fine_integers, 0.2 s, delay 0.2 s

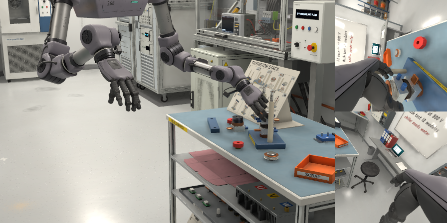R 502 -368 314, 0 0 -100, 100 0 0, 96, tips 15 -12 123, 26 105 124, 5 106 125, -16 106 122, -40 102 103. L 490 402 120, 45 46 -76, -72 69 0, 71, tips 15 -4 124, 24 -90 126, 5 -90 125, -11 -40 66, -27 -38 59. Base. Camera 1616 -1283 657, -69 68 -25, 71 71 -1
50250,-36762,31352,22205,22206,-13,9600,1500,-1205,12306,2592,10542,12444,500,10633,12532,-1610,10618,12174,-3972,10202,10319,49027,40217,11978,-9677,22764,3498,7142,1504,-370,12447,2442,-8995,12564,500,-9029,12529,-1132,-4018,6568,-2705,-3765,5944,0,0,0

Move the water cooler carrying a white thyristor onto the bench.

50238,-36737,31339,22210,22216,-14,9600,1499,-1201,12307,2592,10539,12445,500,10631,12533,-1610,10615,12175,-3972,10200,10320,49906,41269,10304,-9677,22761,3508,7160,1508,-278,12445,2396,-9014,12562,500,-9013,12528,-1156,-4050,6507,-2741,-3795,5891,18,5,-2
